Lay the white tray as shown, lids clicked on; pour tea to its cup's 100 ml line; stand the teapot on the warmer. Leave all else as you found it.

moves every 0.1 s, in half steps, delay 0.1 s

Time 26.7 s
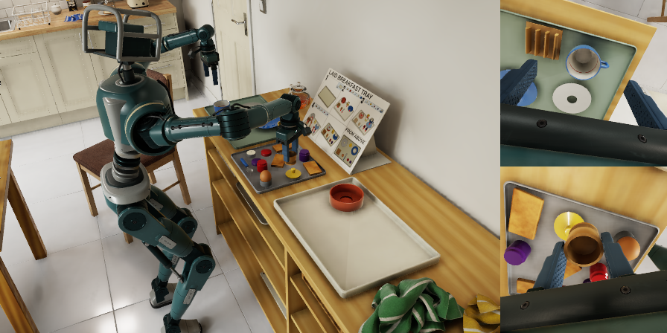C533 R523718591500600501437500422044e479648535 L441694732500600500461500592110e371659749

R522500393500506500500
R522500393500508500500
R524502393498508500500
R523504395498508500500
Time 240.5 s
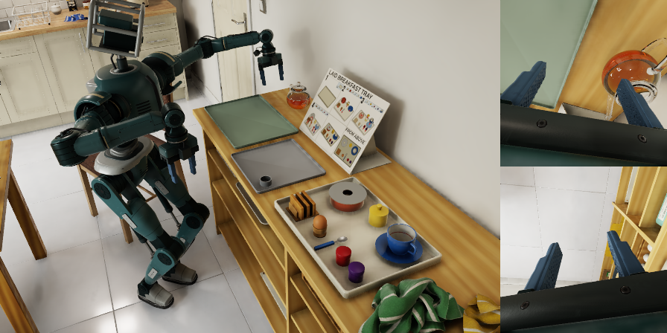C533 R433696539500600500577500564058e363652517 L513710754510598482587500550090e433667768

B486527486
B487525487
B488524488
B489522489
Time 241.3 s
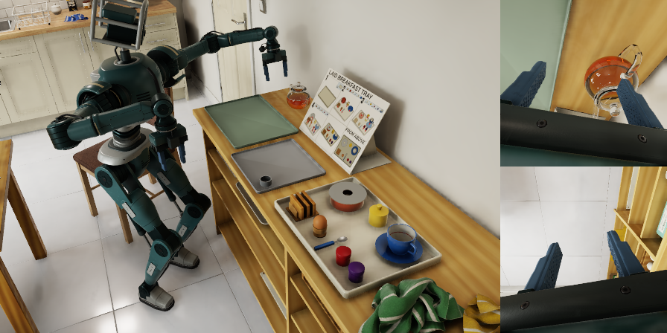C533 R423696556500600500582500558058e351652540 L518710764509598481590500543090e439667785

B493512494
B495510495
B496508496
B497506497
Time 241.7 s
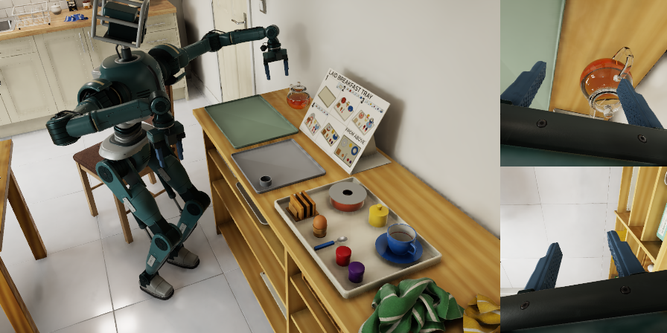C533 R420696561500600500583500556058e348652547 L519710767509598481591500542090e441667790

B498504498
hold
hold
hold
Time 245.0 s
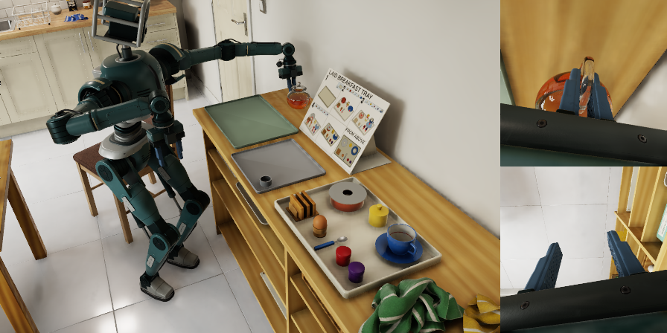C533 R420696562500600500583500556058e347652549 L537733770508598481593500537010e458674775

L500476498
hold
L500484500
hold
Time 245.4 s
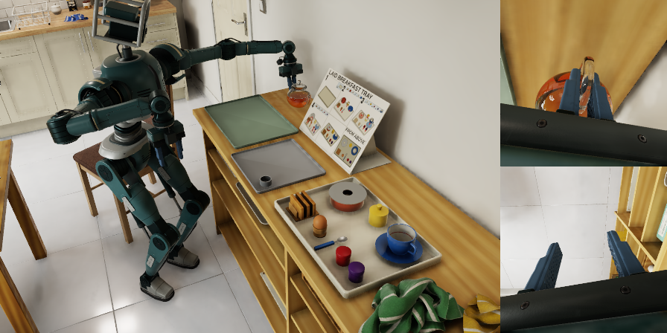C533 R420696562500600500583500556058e347652549 L538730770507598482593500537010e458673775

L500492498495500497500
hold
hold
hold
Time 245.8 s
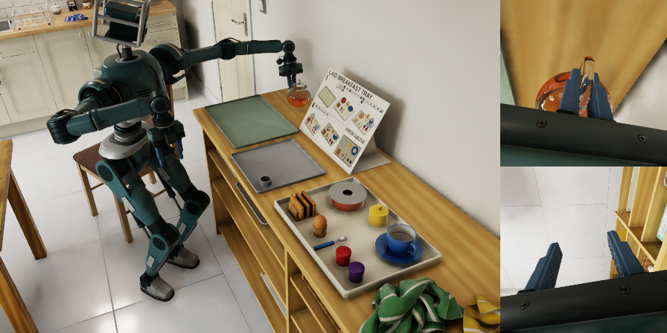C533 R420696562500600500583500556058e347652549 L538730770507598482593500537010e458672776

hold
L500492498495500497500
hold
L498492499496500499500
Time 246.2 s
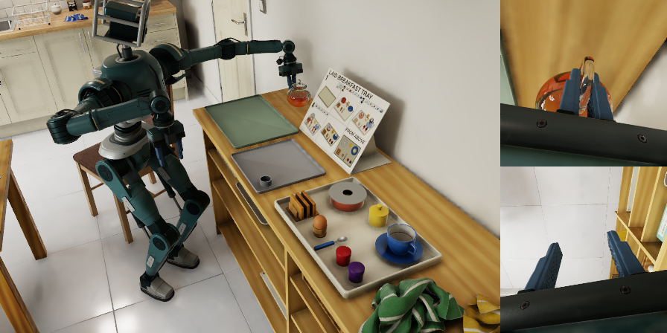C533 R420696562500600500583500556058e347652549 L538730770508598481593500537010e458672776

hold
hold
hold
L493488479
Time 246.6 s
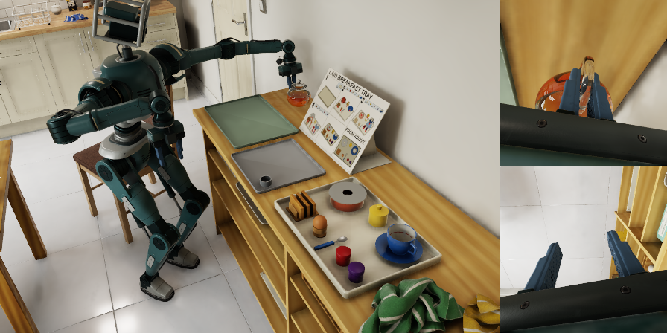C533 R420696562500600500583500556058e347652549 L537729770507598481593500537010e458672776

L483482459496502499500
L476478438496506499500e482486525
L471476425496506499500
L467474418496506499500
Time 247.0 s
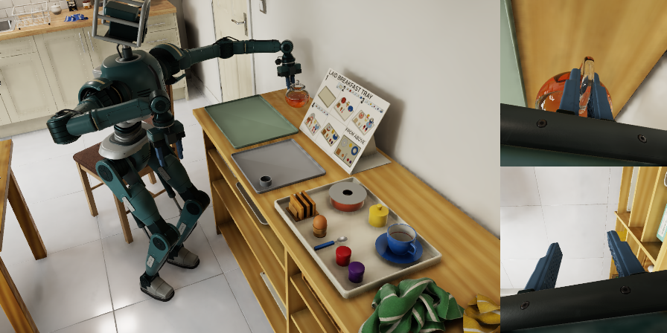C533 R420696562500600500583500556058e347652549 L535727763507598481593500536010e455671779

L466474416496506499500
L466474416496506499500
L466476414496506499500
L466478414496506499500
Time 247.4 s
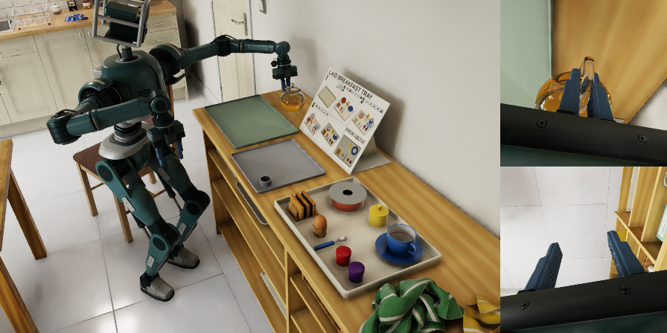C533 R420696562500600500583500556058e347652549 L528724747506598481595500532010e453670782

L466480414496506499500
L468480413496506499500
L468480413496506499500
L466480414496506499500e521490478
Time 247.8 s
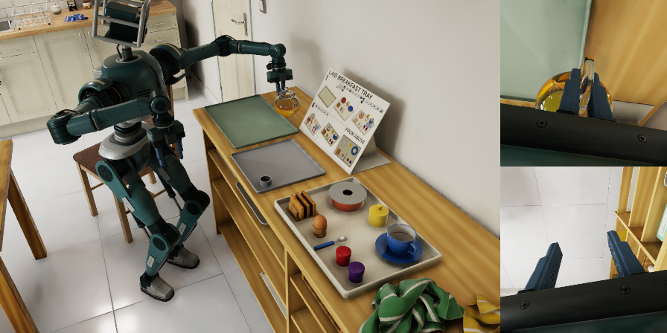C533 R420696562500600500583500556058e347652549 L521720727506598480596500528010e455670780

L466482414
L466482414496504499500
L466484414496506499500
L466484414496506499500
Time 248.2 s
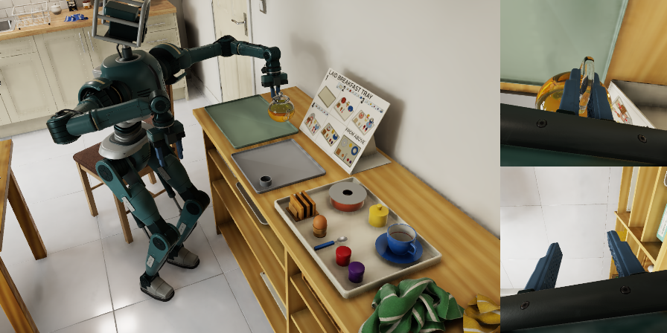C533 R420696562500600500583500556058e347652549 L514718711505598480597500525010e459669774

L466484414496506499500
L466484414496506499500
L466486414496506499500e527492452
L466486414496506499500
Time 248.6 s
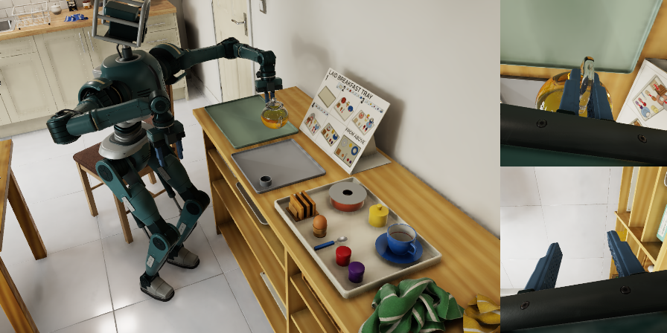C533 R420696562500600500583500556058e347652549 L506715690504598480598500520010e465669765

L466488414496506499500
L466488414496506499500
L466488414494506500500
L466490414494506500500
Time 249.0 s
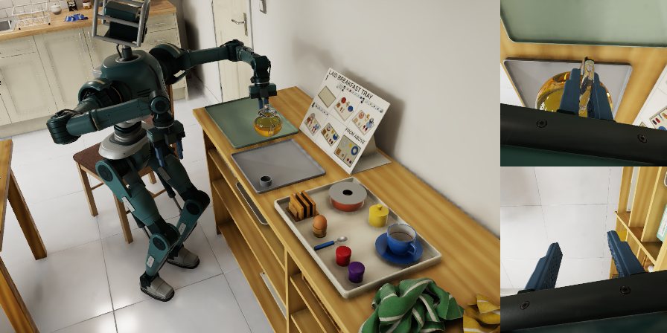C533 R420696562500600500583500556058e347652549 L500714674504598480599500517010e471668753

Re500500500 L466492414496506499500e515492428
L465492412496506499500e513490422
L466492414496506499500e509496423
L467494420496506499500e505500429
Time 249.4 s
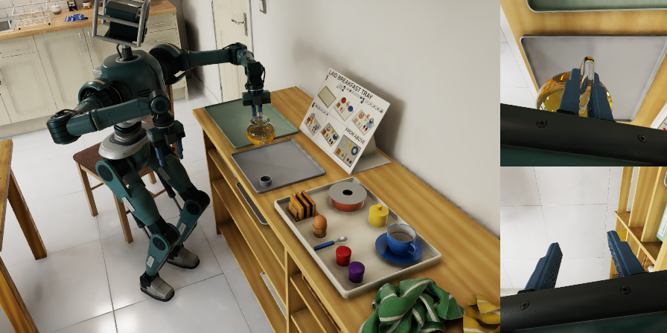C533 R420696562500600500583500556058e347652549 L493713655503598480599500513010e474667737

L469496425494506500500e501494432
L474496439494504500500e500496442
L481494457
L493492479496502499500
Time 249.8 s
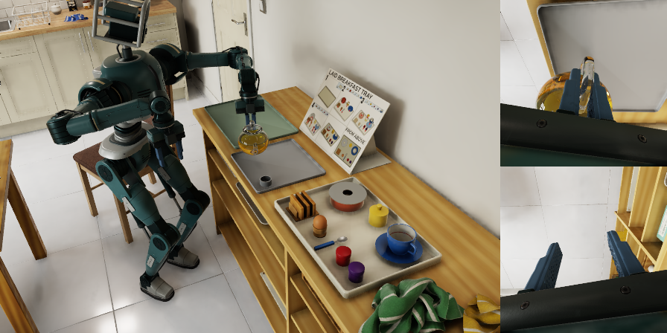C533 R420696562500600500583500556058e347652549 L486713637502598480600500508010e474666723

L497496495
hold
hold
L500494500
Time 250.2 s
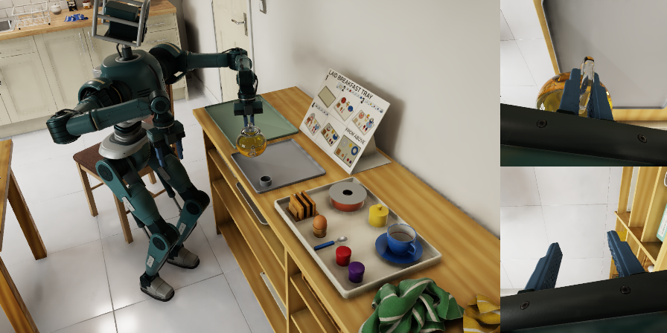C533 R420696562500600500583500556058e347652549 L485713634502598480600500507010e474666720

B500499500
B501498501
B502496502
B502494503
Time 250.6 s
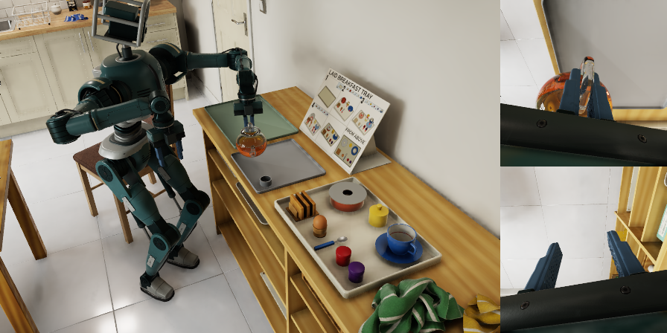C533 R420696562500600500583500556058e347652548 L485713634502598480600500507010e474666720

B503492504
B504491505
B504489506
B505488507
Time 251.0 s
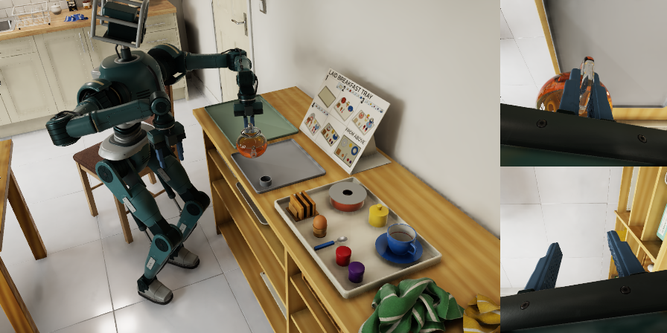C533 R421696559500600500582500557058e348652545 L485713633502598480600500508010e474666718

B505486508
B506484509
B507483509
B508481510
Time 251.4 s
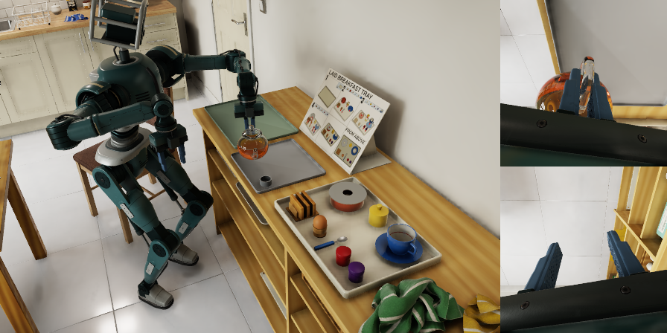C533 R423696555500600500581500559058e351652538 L485713629502598480599500510010e472666714

B508480511
B508478512
B509477512
B510476513
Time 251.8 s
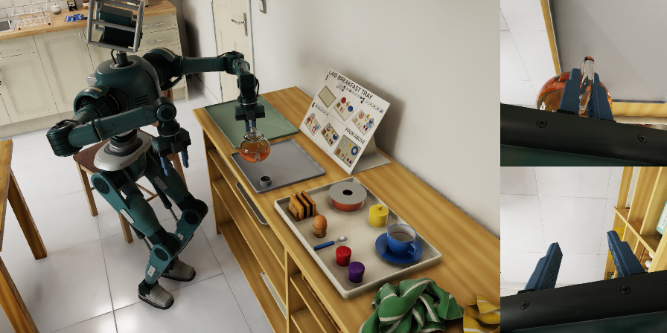C533 R427696547500600500579500561058e355652529 L487713624503598480599500514010e470666709

B510474514
B511473515
B511472516
B512471516
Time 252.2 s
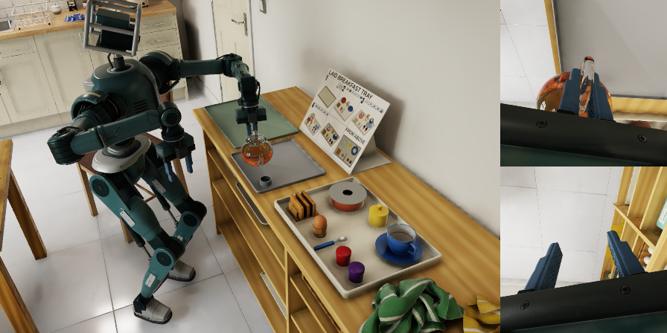C533 R432696538500600500576500565058e361652517 L488713617504598480598500518010e469666702

B512469517
B513468517
B513467518
B514466518
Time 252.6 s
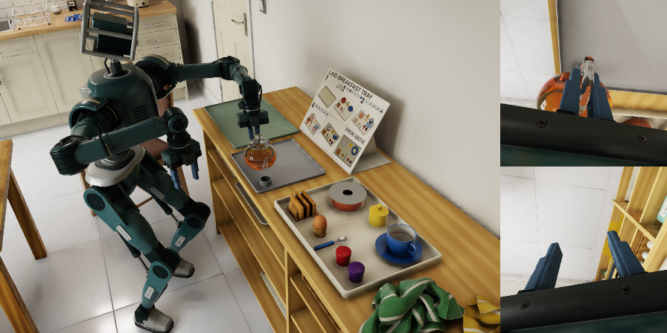C533 R438696528500600500573500568058e368652503 L490713610505598480597500523010e467666693

B514465519
B514464520
B514463520
B515463520
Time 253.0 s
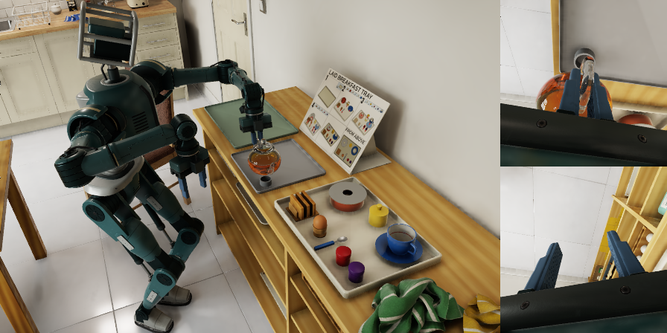C533 R446696516500600500569500572058e377652488 L493713601506598480596500528010e465666683

L500494498496500499500 B516462521
B516461521
B516461521
B516460522
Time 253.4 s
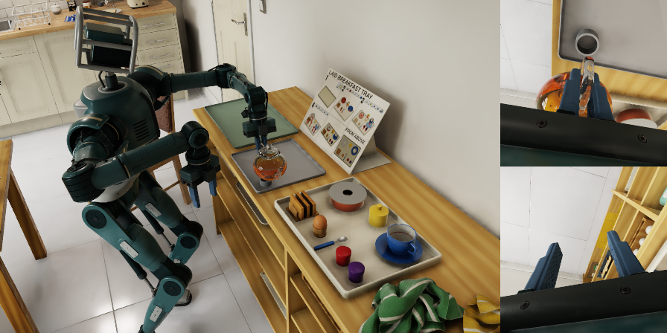C533 R454696506500600500565500576058e388652472 L497713593507598480594500534010e464666672

B516460522
B516459522
B517459522
B517459523
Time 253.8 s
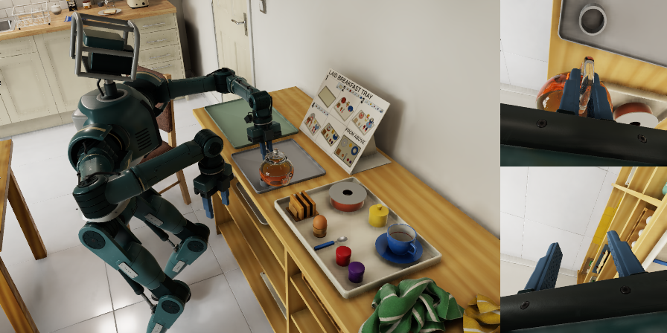C533 R465696492500600500559500581058e401652455 L502713582508598481591500540010e463666660

B517459523
B517459523
B517458523
B517458522
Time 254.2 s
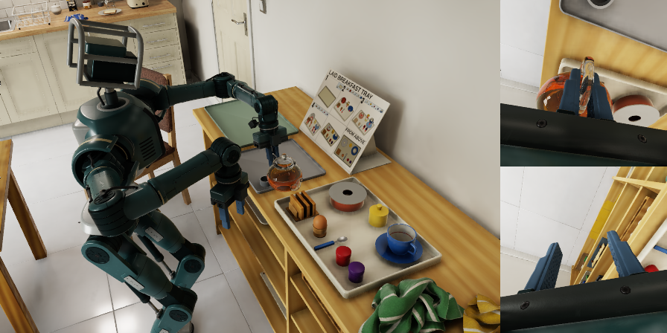C533 R477696481500600500554500584058e415652440 L507713573510598482589500547010e463666648

B516458522
B516459522
B517459523
B517460523
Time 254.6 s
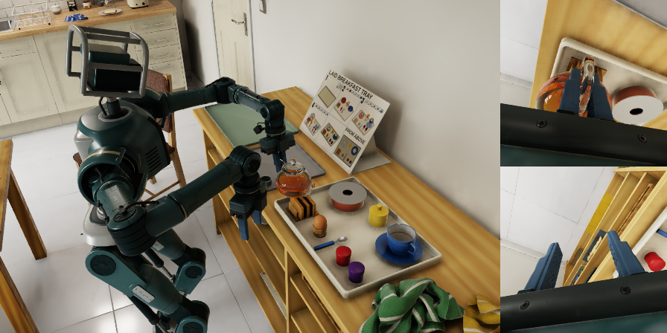C533 R488696471500600500549500587058e430652425 L512713565511598482586500552010e464666635

B516460522
B516460521
B516460521
B516461522
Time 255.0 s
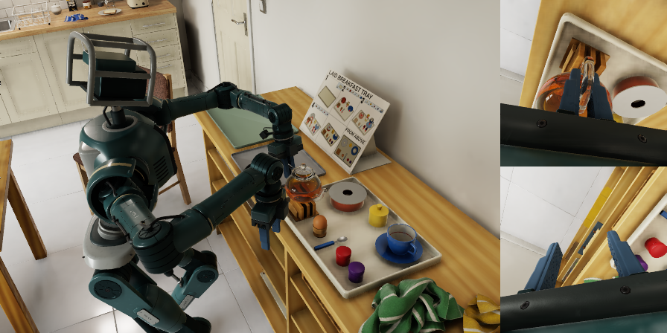C533 R502696460500600500542500591058e446652411 L520713556512598483582500558010e466666624

B515462521
B515463520
B515463520
B515464520
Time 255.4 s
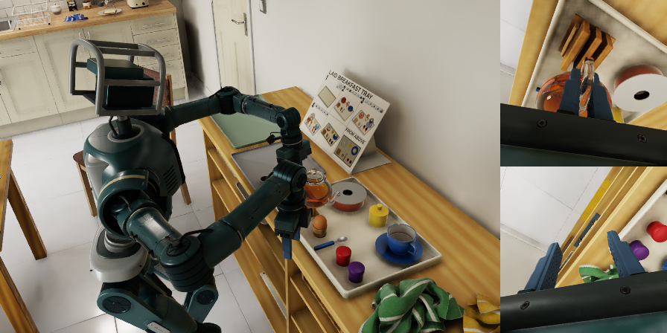C533 R514696452500600500536500593058e462652399 L526713548513598484578500563010e469666613

B514465519
B514466518
B513467518
B513468518
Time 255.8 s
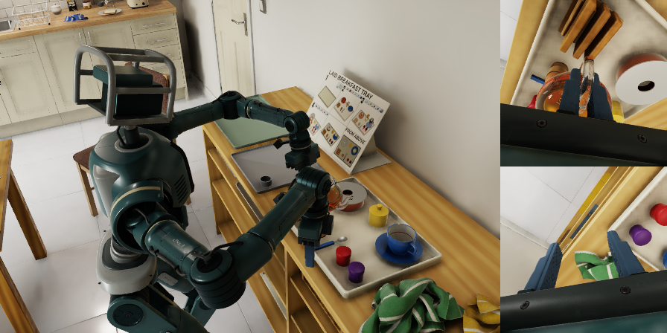C533 R525696445500600500531500595058e477652389 L532713542514598485574500567010e472666603

B512469517
B512470516
B511471516
B511472515
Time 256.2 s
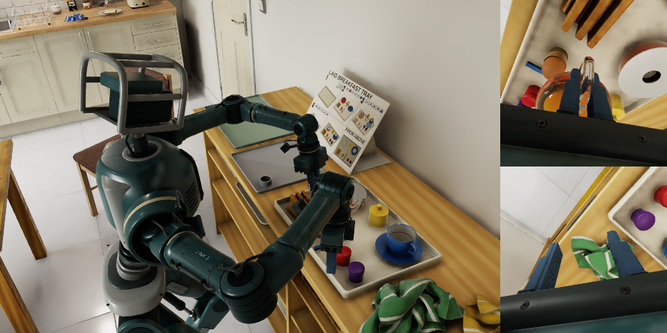C533 R536696440500600500526500596058e491652381 L538713537515598485571500570010e475666594

B510474514
B510476513
B509477513
B509478512
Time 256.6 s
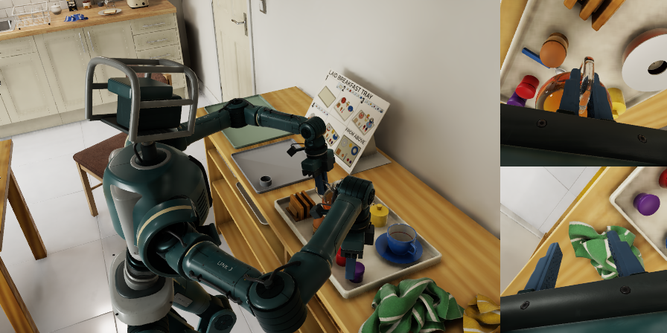C533 R547696435500600500522500598058e503652375 L544713532515598486567500574010e478666587

B508479511
B508481510
B507482510
B506484509
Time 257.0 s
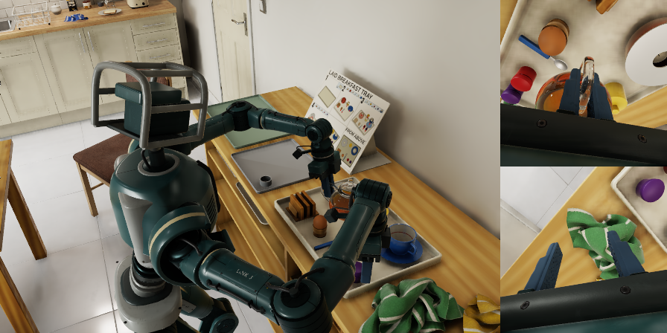C533 R554696432500600500519500598058e513652370 L548713529516598487565500576010e480666581

B505486508
B505487507
B505489506
B504491505
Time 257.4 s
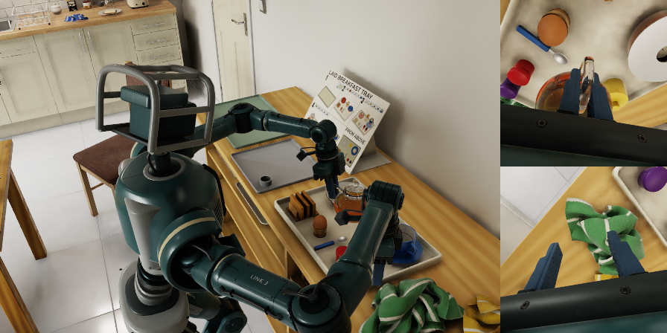C533 R560696429500600500516500599058e520652367 L552713526516598487563500578010e482666578

B503492504
B502493503
B502495503
hold
